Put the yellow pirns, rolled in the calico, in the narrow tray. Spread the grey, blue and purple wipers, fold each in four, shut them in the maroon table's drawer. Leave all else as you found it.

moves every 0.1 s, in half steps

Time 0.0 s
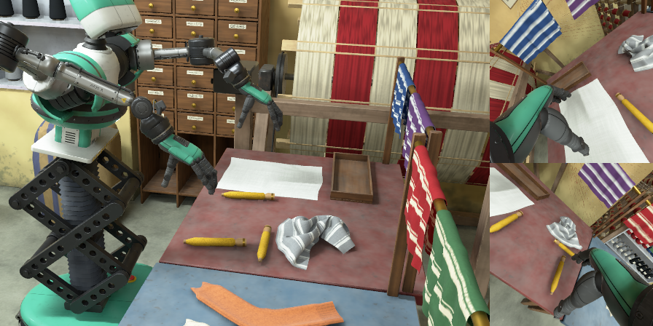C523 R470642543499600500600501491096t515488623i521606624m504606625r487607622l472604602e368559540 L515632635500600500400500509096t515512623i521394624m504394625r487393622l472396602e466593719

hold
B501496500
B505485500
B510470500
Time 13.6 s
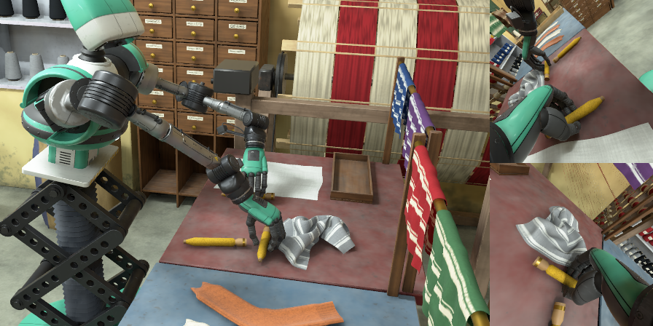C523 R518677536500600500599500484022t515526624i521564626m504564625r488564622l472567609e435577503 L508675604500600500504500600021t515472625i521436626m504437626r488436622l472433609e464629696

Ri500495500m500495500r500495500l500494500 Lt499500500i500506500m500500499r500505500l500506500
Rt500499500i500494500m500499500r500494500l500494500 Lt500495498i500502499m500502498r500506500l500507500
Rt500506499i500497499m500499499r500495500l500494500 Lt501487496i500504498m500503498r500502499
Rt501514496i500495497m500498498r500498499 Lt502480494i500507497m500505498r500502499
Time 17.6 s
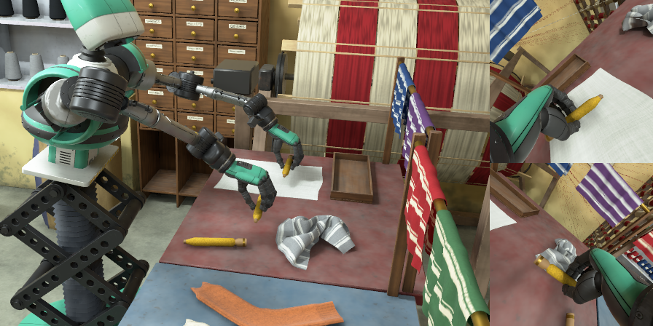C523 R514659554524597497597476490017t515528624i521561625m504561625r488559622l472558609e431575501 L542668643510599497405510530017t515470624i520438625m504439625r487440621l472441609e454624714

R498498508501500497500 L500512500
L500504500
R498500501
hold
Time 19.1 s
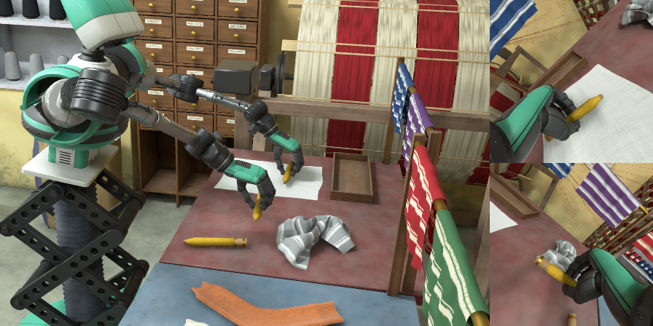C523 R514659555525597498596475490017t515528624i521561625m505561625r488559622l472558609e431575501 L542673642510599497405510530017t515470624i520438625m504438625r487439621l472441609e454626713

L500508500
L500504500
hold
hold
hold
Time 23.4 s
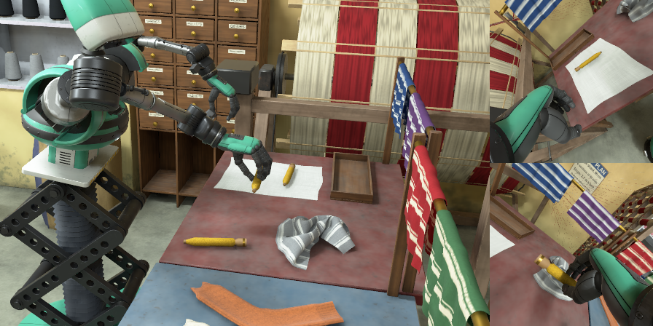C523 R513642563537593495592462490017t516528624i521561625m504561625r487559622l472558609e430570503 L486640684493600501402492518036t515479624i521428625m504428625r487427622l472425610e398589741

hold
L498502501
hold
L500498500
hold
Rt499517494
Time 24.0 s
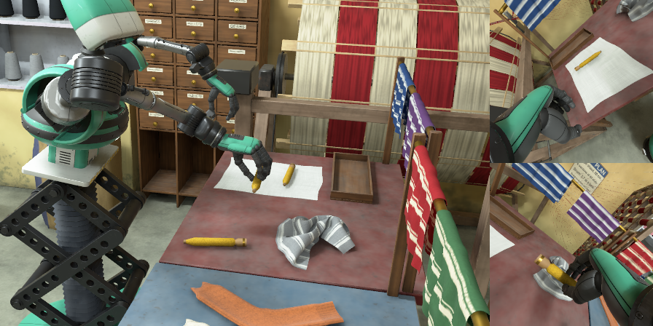C523 R513642563537593495592462490017t516528624i521561625m504561625r487559622l472558609e430569503 L485640684492600501402492518036t515479624i521428625m504428625r487427622l472425610e398589741

L500498500
hold
hold
hold
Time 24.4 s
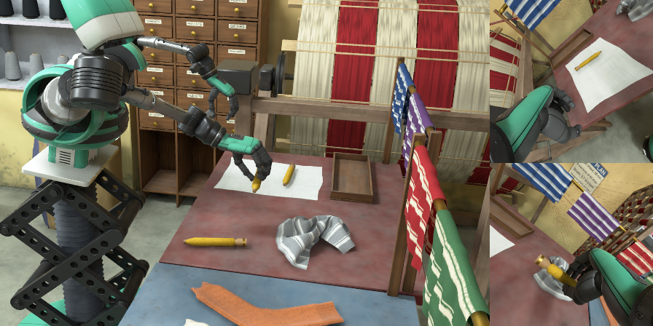C523 R513642563537593495592462490017t515529624i521561625m504561625r487559622l472558609e430569503 L485640684492600501402492518036t515479624i521428625m504428625r487427622l472425610e398589741

R499498498
R501496493
R501494481
R504488469501500497500e474498485
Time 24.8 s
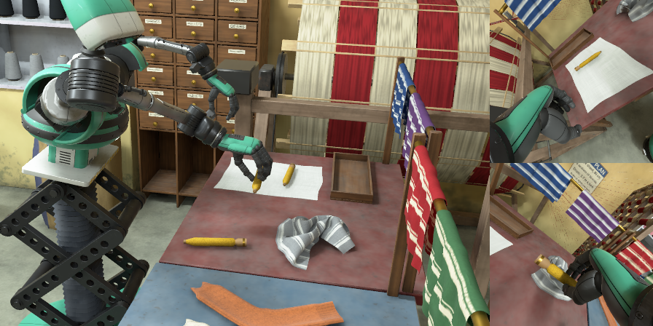C523 R513642560537593495592462490017t515529624i521561625m504561625r487559622l472558609e428570502 L485640684492600501402492518036t515479624i521428625m504428625r487427622l472425610e398589741

R502482458500498496500e462498480
R501478447500498496500e452502474
R499476439500500496500e445510468
R498474433500500496500e437514468
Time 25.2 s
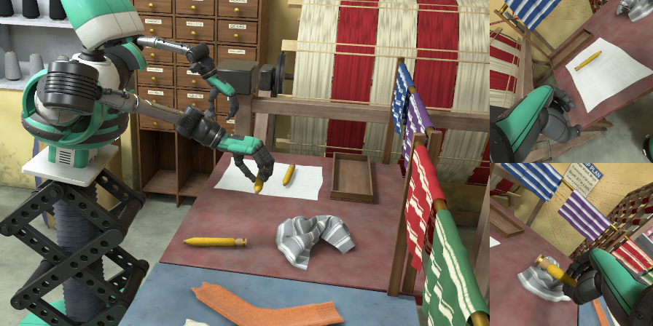C523 R514637549541591495591459490017t515529624i521561625m504561625r487559622l472558609e419570497 L485640684492600501402492518036t515479624i521428625m504428625r487427622l472425610e398589741

R495474432499498494500e434518470
R495476435499496494500e431524469
R491478441499496494500m500494497e435530471
R488482448499496494500e439536476
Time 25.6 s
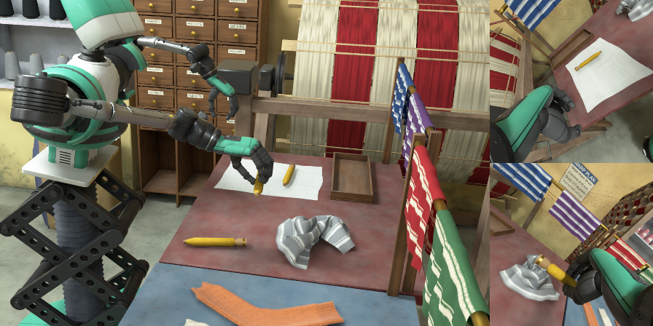C523 R512633537545589496589455493017t515529624i521561625m504561625r487559622l472558609e405575490 L485640684492600501402492518036t515479624i521428625m504428625r487427622l472425610e398589741

R488484456499494494500e443540478
R488488465499492494500e450542483
R490492476499492494500e459538488
R490500485499492494500
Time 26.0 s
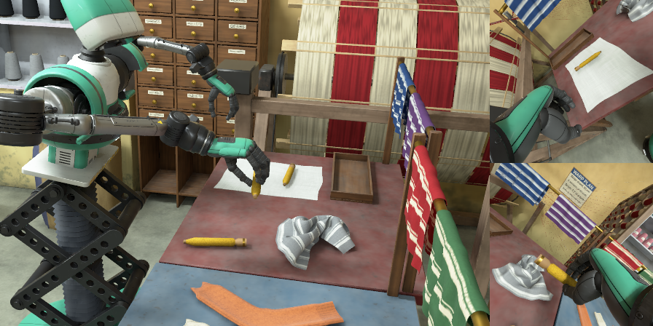C523 R510631530549587499587451498017t515529624i521561625m504561625r487559622l472558609e395583487 L485640684492600501402492518036t515479624i521428625m504428625r487427622l472425610e398589741

R493508490500492491500
R495522496500494491500
R500536509500494491500e503534496
R504540520501494493500e507564492
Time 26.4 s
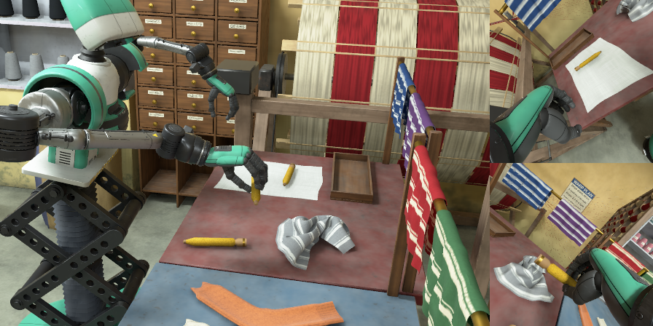C523 R510636531554584501584446502017t515529624i521561625m504561625r487559622l472558609e392590486 L485640684492600501402492518036t515479624i521428625m504428625r487427622l472425610e398589741

R506536528501494493500e504596495
R508526536501494493500e505614502
R509526550501490493500e513612511
R513522566501486493500e524602519
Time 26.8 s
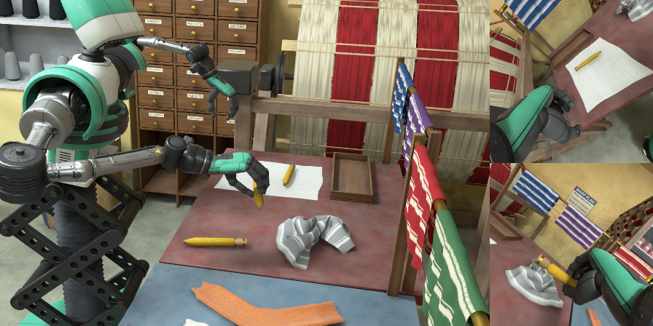C523 R512641540558581505581442507017t515529624i521561625m504561625r487559622l472558609e394611486 L485640684492600501402492518036t515479624i521428625m504428625r487427622l472425610e398589741

R513520579501484493500e531592524
R513516588501482493500e537580528
R511510594502480495500
R508502591502480495500
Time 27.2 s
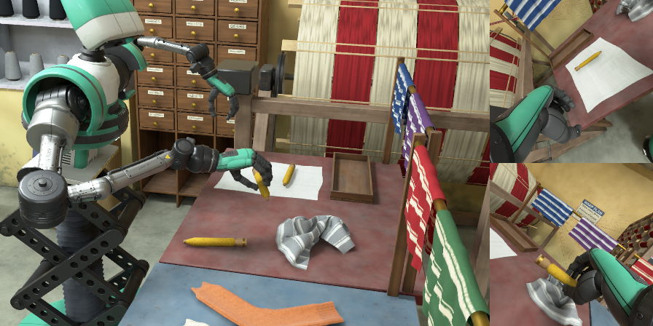C523 R515644558560579513577438517017t515529624i521561625m504561625r487559622l472558609e401628491 L485640684492600501402492518036t515479624i521428625m504428625r487427622l472425610e398589741

R505498586502480495500
R503494573503484496500
R503494560503486496500e529518516
R500496543501490497500
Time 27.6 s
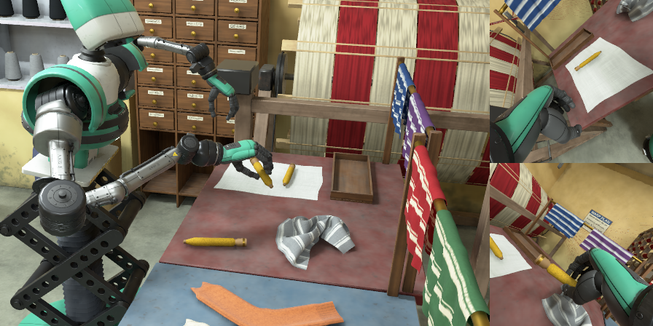C523 R515643572561577520573436524017t515529624i521561625m504561625r487559622l472558609e408635497 L485640684492600501402492518036t515479624i521428625m504428625r487427622l472425610e398589741

R499496523
R498498508502498499500
R498498501
hold
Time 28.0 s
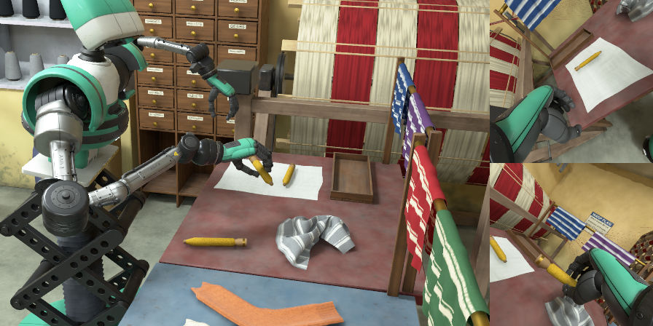C523 R515643574561576521572435525017t515529624i521561625m504561625r487559622l472558609e410636497 L485640684492600501402492518036t515479624i521428625m504428625r487427622l472425610e398589741

hold
R501500502
R502500508
R504502516499502503500
R508506532500506504500
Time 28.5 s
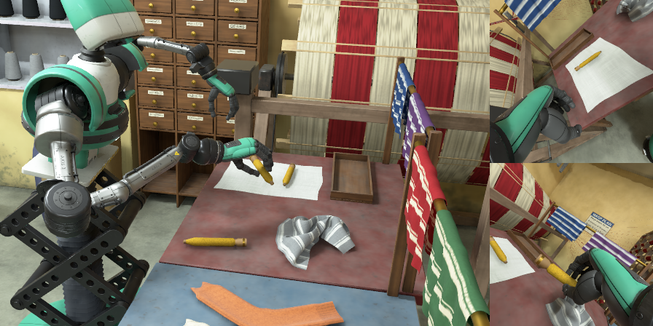C523 R516643576561577521573436525017t515529624i521561625m504561625r487559622l472558609e411637499 L485640684492600501402492518036t515479624i521428625m504428625r487427622l472425610e398589741

R512512548500510504500
R515516567498514505500
R520518580499516507500
R521518591499516507500
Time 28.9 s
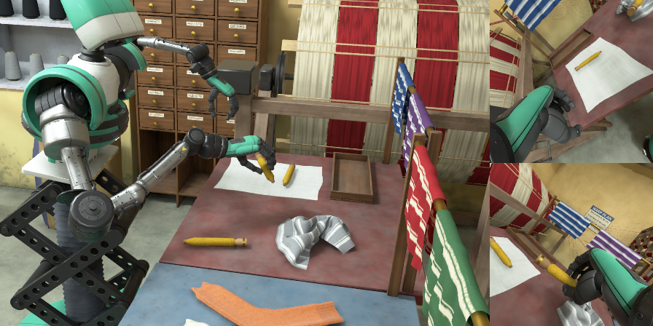C523 R519646588559579516577439519017t515529624i521561625m504561625r487559622l472558609e421648512 L485640684492600501402492518036t515479624i521428625m504428625r487427622l472425610e398589741

R522518592499516507500
R520518593498518508500e557530603
R522520592499518507500e554518605
R522518592499518507500e548510606
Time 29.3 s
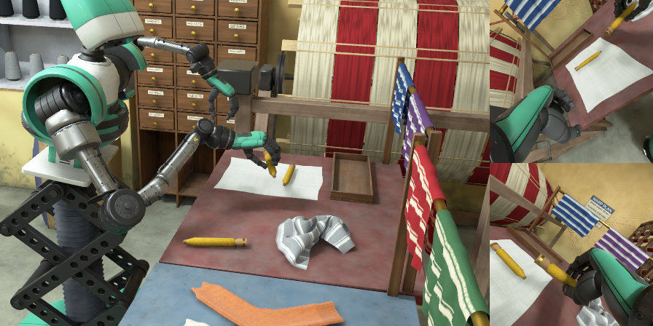C523 R523650606556583508582444509017t515529624i521561625m504561625r487559622l472558609e432655533 L485640684492600501402492518036t515479624i521428625m504428625r487427622l472425610e398589741

R522520592499516507500e541506607
R522520592499516507500e537496607
R521520591499518507500e531488606
R521518591499518507500e538470597
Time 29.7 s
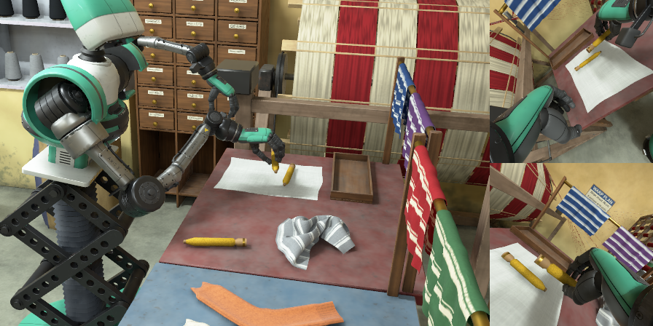C523 R528654625552586501586448499017t515529624i521561625m504561625r487559622l472558609e440654555 L485640684492600501402492518036t515479624i521428625m504428625r487427622l472425610e398589741

R521520591499516507500e547452584
R521524582499514507500e549440571
R521528568499512507500e540442562
R516536543500510504500e525458543
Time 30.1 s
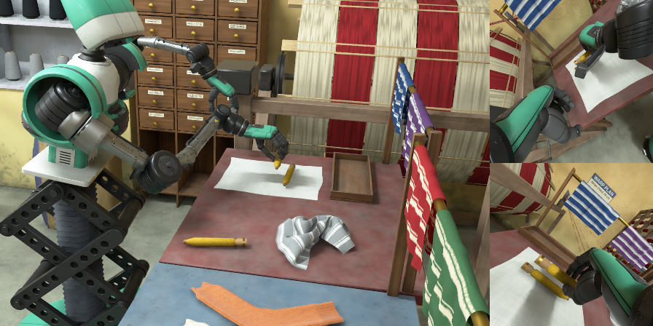C523 R532660641547588495588453491017t515529624i521561625m504561625r487559622l472558609e449644570 L485640684492600501402492518036t515479624i521428625m504428625r487427622l472425610e398589741

R510540524e516474521
R506538508e509486504
R504530500e505492497
R504520498e504494495
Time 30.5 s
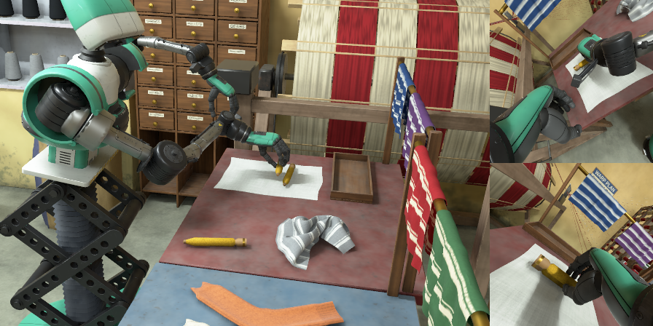C523 R534667645546588494588453489017t515529624i521561625m504561625r487559622l472558609e451640573 L485640684492600501402492518036t515479624i521428625m504428625r487427622l472425610e398589741

R504512498500500500500e505492497
Re505496497
hold
hold
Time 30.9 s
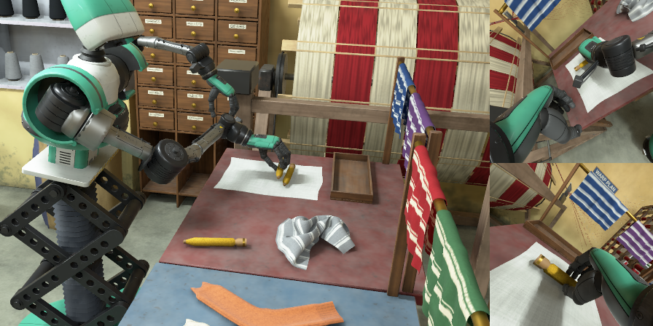C523 R534669644546588494588453489017t515529624i521561625m504561625r487559622l472558609e452639573 L485640684492600501402492518036t515479624i521428625m504428625r487427622l472425610e398589741

hold
hold
hold
R498502501
Rt499516495m500493497e504490500
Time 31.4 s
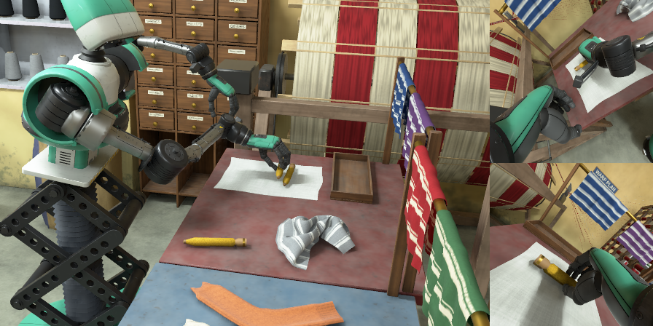C523 R534669644546588494588453489017t515529624i521561625m504561625r487559622l472558609e452639573 L485640684492600501402492518036t515479624i521428625m504428625r487427622l472425610e398589741

R498504501500502500500
R500506500500504500500e507486505
R499512503500504500500e506490508
R500512504500506500500e506488511
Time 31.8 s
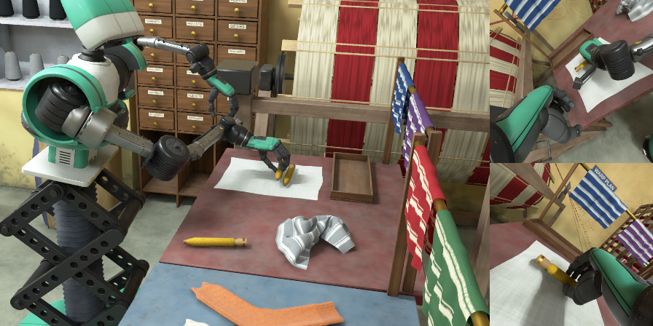C523 R534671645546588493587453487017t515529624i521561625m503560625r487559622l472558609e453637573 L485640684492600501402492518036t515479624i521428625m504428625r487427622l472425610e398589741

R498512505500506500500e503490514
R498512505500506500500e502490512
R499510503e501492511
R501510502500504500500e502490508
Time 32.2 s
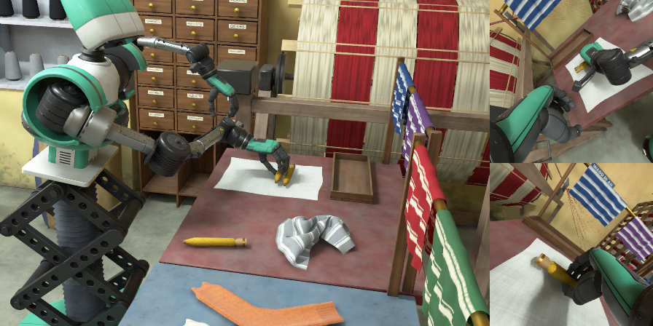C523 R534674645546588491587453483017t515529624i521561625m503560625r487559622l472558609e454635576 L485640684492600501402492518036t515479624i521428625m504428625r487427622l472425610e398589741

R499506503e504490507
Re505490504
R500500500
hold
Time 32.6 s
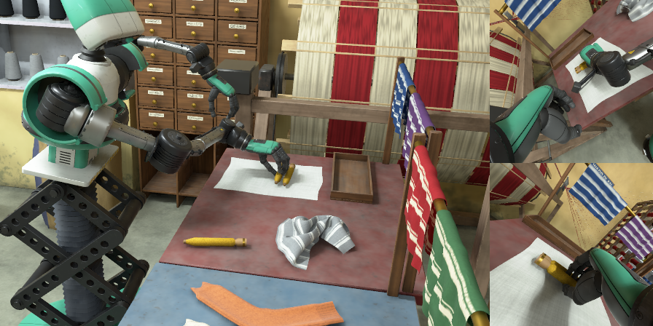C523 R534674646546588490587453483017t515529624i521561625m503560625r487559622l472558609e455633577 L485640684492600501402492518036t515479624i521428625m504428625r487427622l472425610e398589741

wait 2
Rt500512497i500493498m501495498
R500500500502502499500t500504499i500498499m500498499r500499500
Rt500499500i500501500m500501500r500501500l500501500
R500498500t500499500i500502500r500502500l500502500
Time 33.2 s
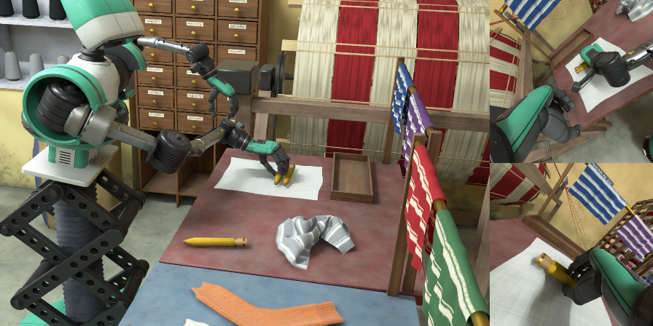C523 R534675646546588491586453482019t515527624i521562625m503561625r487559622l472558609e454633577 L485640684492600501402492518036t515479624i521428625m504428625r487427622l472425610e398589741

R499496498t500499500i500502500m500502500r500503500l500503500
Rt500498500i500502500m500503500r500503500l500503500
R500496500t500496500i500506500m500506500r500506500l500506500
R500496500t500498500m500506500r500508500l500508500
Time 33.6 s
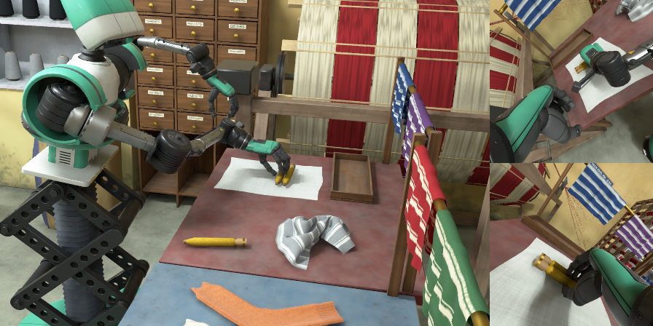C523 R534674646546588491586453481025t515525624i521565625m503565625r487563622l472562609e454633577 L485640684492600501402492518036t515479624i521428625m504428625r487427622l472425610e398589741

Rr500506500l501508500
Rt500501500l500507500
Rl500504500
hold
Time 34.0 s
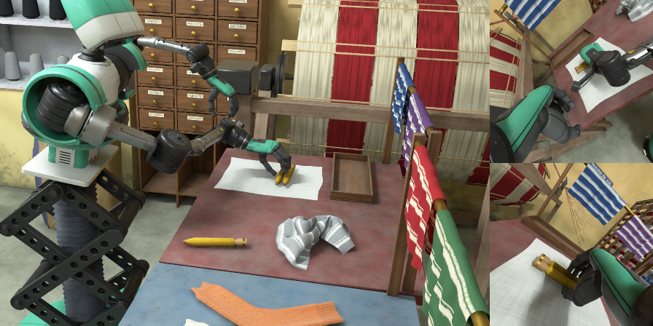C523 R534674646546588491586453482029t515524624i521569625m503569625r487569622l472571609e455633577 L485640684492600501402492518036t515479624i521428625m504428625r487427622l472425610e398589741

Rm501500500
R500496500t500495500i500505500m501506500r500506500l500506500
R500490500
R500478500499498503500
R500466500499496503500e513484486
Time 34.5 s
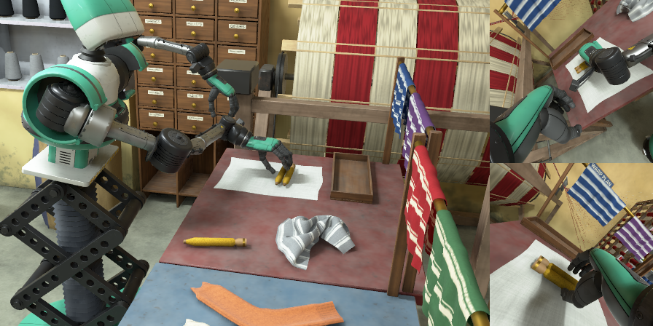C523 R534671646545589491587454482039t515520624i521574625m504574625r487575622l472577610e455632576 L485640684492600501402492518036t515479624i521428625m504428625r487427622l472425610e398589741

R496452493499492503500e524468469
R492440481498486505500
R486442462498478508500
R480458441496470509500
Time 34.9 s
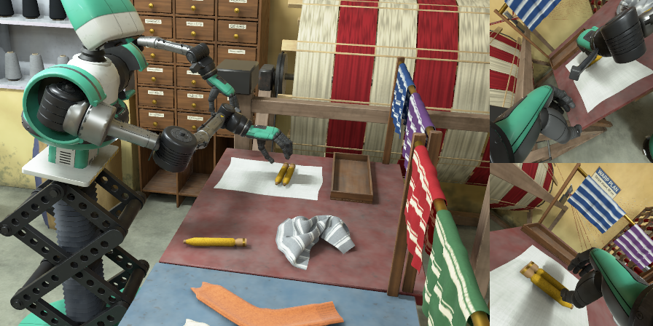C523 R532660641543590495590457493040t515520624i521574625m504575625r487575622l472577609e459627566 L485640685492600501402492518036t515479624i521428625m504428625r487427622l472425610e398589741

R473478424494466510500
R469490417494466510500
R468498415494466510500
R468500415493464508500
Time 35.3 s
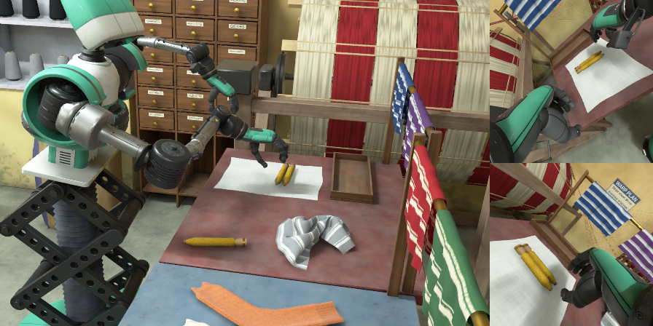C523 R526658625538592501591462517040t515520624i521574625m504575625r487575622l472577609e458627542 L485640684492600501402492518036t515479624i521428625m504428625r487427622l472425610e398589741

R467500413493464508500e464480381
R465500414494464510500e456472388
R466498416494466510500e451468395
R468498415494464510500e445464405
